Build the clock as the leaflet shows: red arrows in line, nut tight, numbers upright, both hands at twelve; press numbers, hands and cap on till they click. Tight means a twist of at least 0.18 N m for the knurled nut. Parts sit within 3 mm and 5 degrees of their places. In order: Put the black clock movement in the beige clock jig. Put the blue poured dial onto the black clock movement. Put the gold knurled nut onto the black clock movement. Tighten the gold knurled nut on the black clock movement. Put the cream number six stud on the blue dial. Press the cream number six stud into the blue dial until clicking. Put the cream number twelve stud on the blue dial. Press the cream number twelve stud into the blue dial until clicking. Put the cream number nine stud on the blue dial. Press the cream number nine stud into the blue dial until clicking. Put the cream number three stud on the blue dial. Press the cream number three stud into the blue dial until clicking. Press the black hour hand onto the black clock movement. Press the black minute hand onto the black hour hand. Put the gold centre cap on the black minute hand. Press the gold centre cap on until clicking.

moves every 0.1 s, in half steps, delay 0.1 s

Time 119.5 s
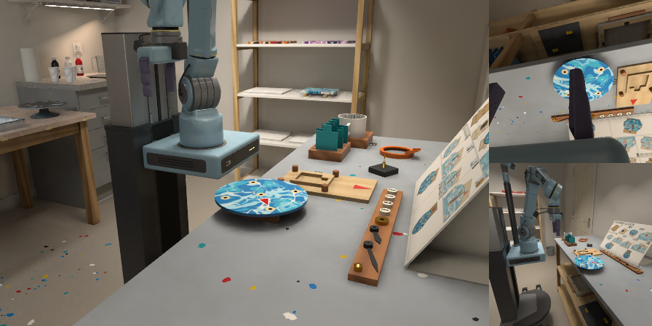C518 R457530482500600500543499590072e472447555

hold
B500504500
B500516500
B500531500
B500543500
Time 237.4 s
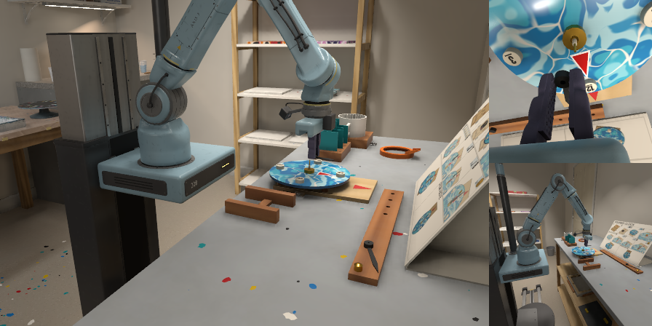C518 R540571493500600500546500589015e493459520

R496514516
hold
R500500500500500500500
hold
R500500500
hold
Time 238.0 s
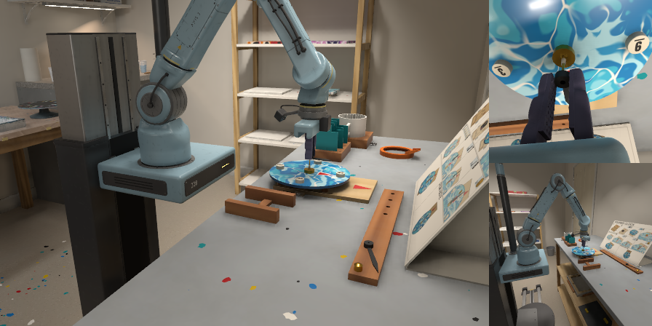C518 R539573495500600500543500590015e493459520

hold
R500516500
R500528500500498500500
R500528500
R498518499
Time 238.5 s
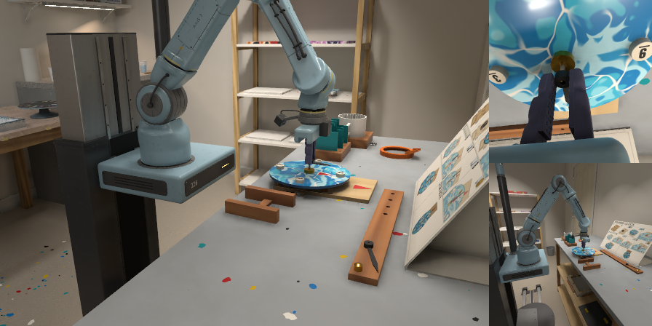C518 R539578495500600500542500591015e496461519

R498508499
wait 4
R498506499
R496504498
hold
R499504497
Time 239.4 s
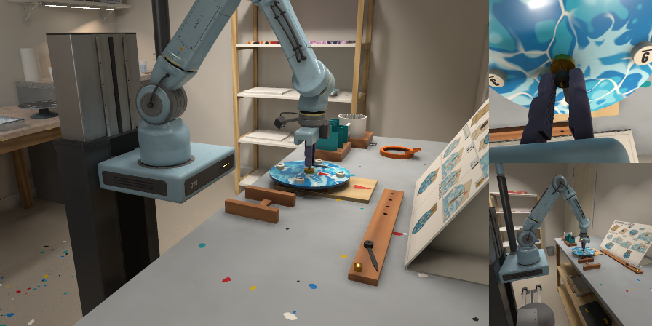C518 R539578495500600500542500591015e496461519

R503500499
R504498500
R502500501
R501500503
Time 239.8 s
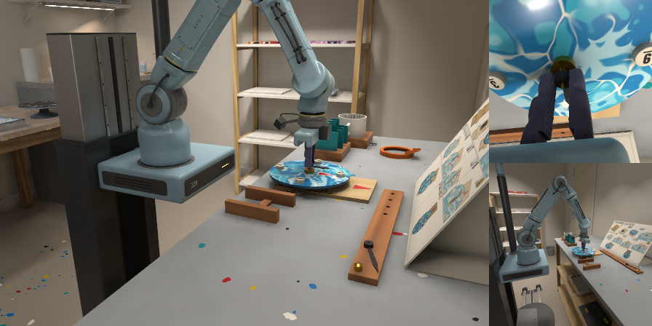C518 R539578495500600500542500591015e497462519

R499500502
R497500501
R498502499
R501502498
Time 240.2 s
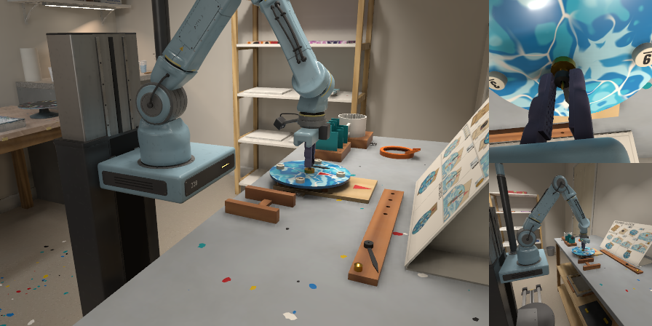C518 R539578496500600500542500591015e496461519

hold
hold
hold
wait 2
R500510500
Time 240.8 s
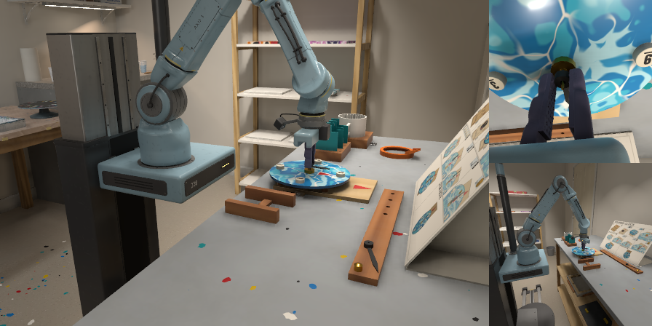C518 R539579495500600500542500591015e497462519

R500520500
R500524500
R500528500
R500530500
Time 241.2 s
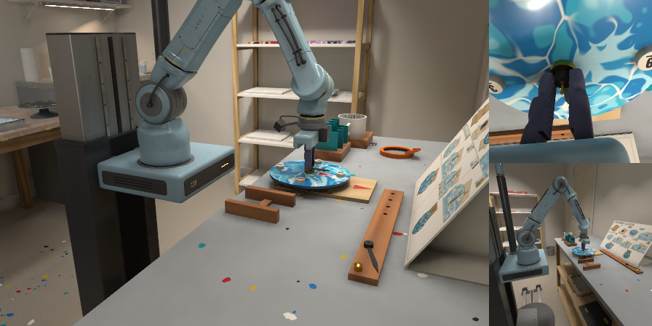C518 R539580495500600499542500591015e498462518

R500528500
R500516500
R500504500
R500498500
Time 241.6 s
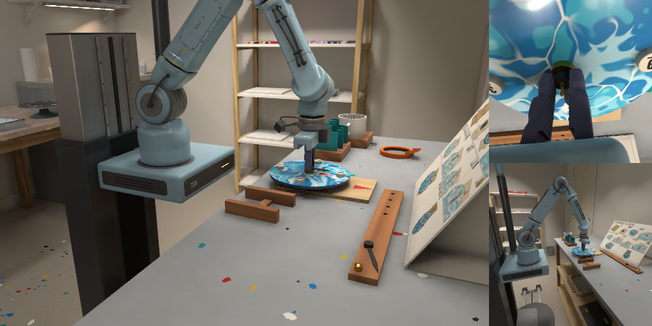C518 R539580495500600500542500591015e498462518

R500492500
hold
hold
hold
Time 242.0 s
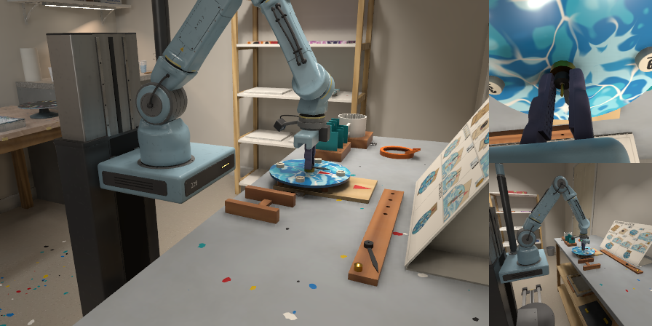C518 R539579495500600500542500591015e497462518

R500498500
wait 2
R500502500
R500506500
hold
R500502500500500500510
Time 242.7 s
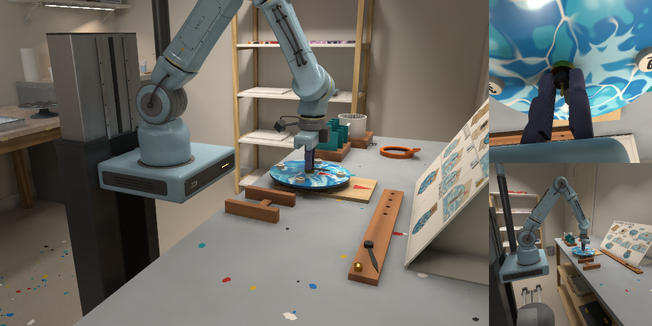C518 R539580495500600500542500591015e498462518

R500500500500500500507
hold
hold
R500500500
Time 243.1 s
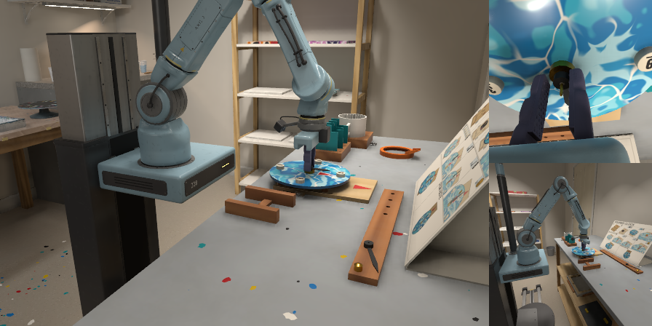C518 R539580495500600500542500591022e498462518

R501498503
R503494504
R501484503
R501474498500502500500
R504456475500508500500
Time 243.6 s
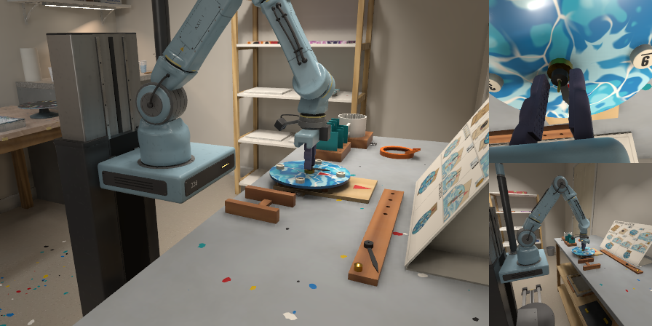C518 R539578496500600500542500591022e496461519

R509448448500516500500
R511470420502524501500
R514498401500530500500
R518512394500532500500
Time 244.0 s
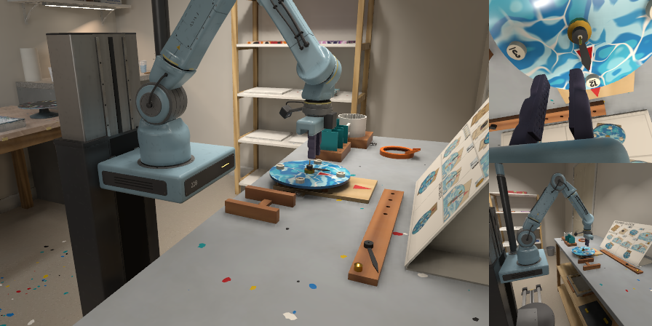C518 R542570483500600500555500584022e495462514

R516512393500532500500
R515514390500532500500
R517514391500532500500
R518512394500532500500
